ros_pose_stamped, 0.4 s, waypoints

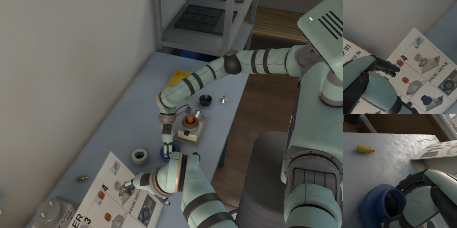R 471 -7 45, -1 0 -100, -22 97 0, 51, tips 12 7 105, 20 71 106, 5 70 106. L 382 326 308, 0 0 -100, -100 0 0, 81, tips 13 10 103, 18 -89 104, 3 -90 105. Base. Camera 168 637 990, 28 -63 -73, -93 -37 -4
right_pose: {position: {x: 0.4712, y: -0.0071, z: 0.0447}, orientation: {x: 0.113, y: -0.994, z: 0.000, w: 0.003}}
right_gripper: {position: 0.0506}
right_thumb: {thumb_x: 0.0122, thumb_y: 0.0073, thumb_z: 0.1046}
right_index: {index_x: 0.0204, index_y: 0.0706, index_z: 0.1055}
right_middle: {middle_x: 0.0051, middle_y: 0.0705, middle_z: 0.1055}
left_pose: {position: {x: 0.3823, y: 0.3263, z: 0.3083}, orientation: {x: -0.708, y: 0.707, z: -0.001, w: 0.000}}
left_gripper: {position: 0.0806}
left_thumb: {thumb_x: 0.0127, thumb_y: 0.0103, thumb_z: 0.1033}
left_index: {index_x: 0.0178, index_y: -0.0890, index_z: 0.1043}
left_middle: {middle_x: 0.0035, middle_y: -0.0895, middle_z: 0.1053}
base: {forward: 0.0000, left: 0.0000, turn_left: 0.000}

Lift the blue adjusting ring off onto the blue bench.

right_pose: {position: {x: 0.4712, y: -0.0075, z: 0.0447}, orientation: {x: 0.114, y: -0.994, z: 0.000, w: 0.002}}
right_gripper: {position: 0.0585}
right_thumb: {thumb_x: 0.0122, thumb_y: 0.0019, thumb_z: 0.1045}
right_index: {index_x: 0.0202, index_y: 0.0758, index_z: 0.1055}
right_middle: {middle_x: 0.0051, middle_y: 0.0752, middle_z: 0.1055}
left_pose: {position: {x: 0.3822, y: 0.3261, z: 0.3083}, orientation: {x: -0.708, y: 0.707, z: -0.001, w: 0.000}}
base: {forward: 0.0001, left: 0.0002, turn_left: 0.000}
